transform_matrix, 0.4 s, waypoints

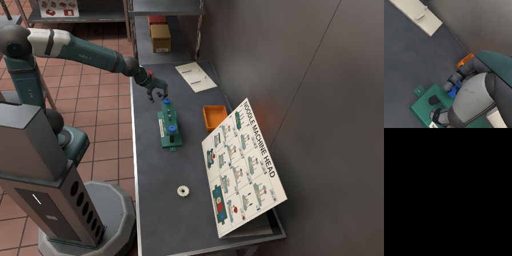R 316 -381 110, 0 0 -100, 53 -85 0, 22, tips 15 19 124, 16 70 125, 6 44 74. Base. Camera -544 -611 883, 68 5 -73, 15 -99 7
matrix: 0.847 0.531 0.002 0.316 0.531 -0.847 -0.005 -0.381 -0.001 0.005 -1.000 0.110; gripper: 0.022; thumb: 0.015 0.019 0.124; index: 0.016 0.070 0.125; middle: 0.006 0.044 0.074
base: 0.000 0.000 0.000

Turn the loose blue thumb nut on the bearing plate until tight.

matrix: 0.855 0.518 0.002 0.325 0.518 -0.855 0.001 -0.405 0.002 0.000 -1.000 0.110; gripper: 0.026; index: 0.014 0.076 0.126; middle: 0.007 0.044 0.074
